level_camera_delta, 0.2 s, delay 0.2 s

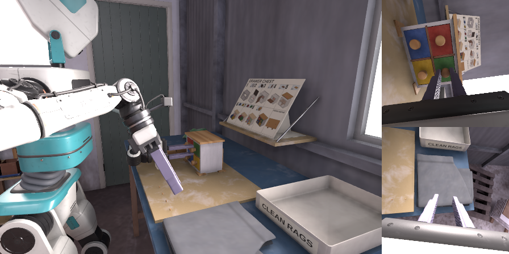R -40 265 509, 47 88 -6, 16 -15 -97, 40. L -3 329 971, 94 0 35, 0 -100 0, 25. Base. Camera 448, 0 22 98, 100 0 0

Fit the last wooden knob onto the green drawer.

L507500502500500500495 B500500500
